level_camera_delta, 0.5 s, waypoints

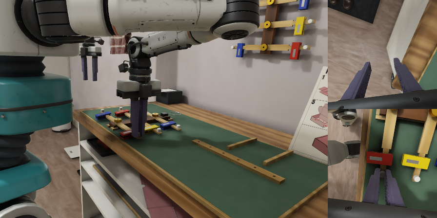R -71 242 679, -2 100 3, 81 0 59, 12. L -391 140 1223, 0 100 0, 91 0 -42, 54. Base. Camera 279, 1 23 97, 100 -4 0

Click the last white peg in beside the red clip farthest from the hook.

R500495501497500498510 L500500500 B499500500
